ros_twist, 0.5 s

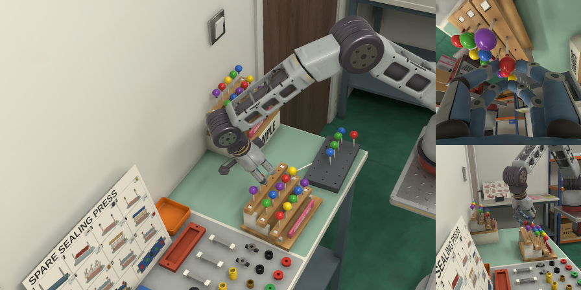R 684 344 184, -25 -40 -88, 84 -55 1, 20, tips 18 -19 146, 18 17 146, -18 4 146, -18 -7 146. Base. Camera 158 1352 1350, 41 -61 -68, -86 -51 -7

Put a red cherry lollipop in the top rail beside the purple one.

twist: {linear: {x: -0.005, y: 0.011, z: -0.013}, angular: {x: -0.12, y: -0.07, z: -0.02}}
gripper: {position: 0.023}
thumb: {thumb_x: 0.000, thumb_y: -0.023, thumb_z: 0.007}
index: {index_x: 0.000, index_y: 0.028, index_z: 0.009}
middle: {middle_x: 0.000, middle_y: 0.030, middle_z: 0.014}
ring: {ring_x: 0.000, ring_y: -0.030, ring_z: 0.012}
cmd_vel: {linear: {x: 0.000, y: 0.000}, angular: {z: 0.000}}
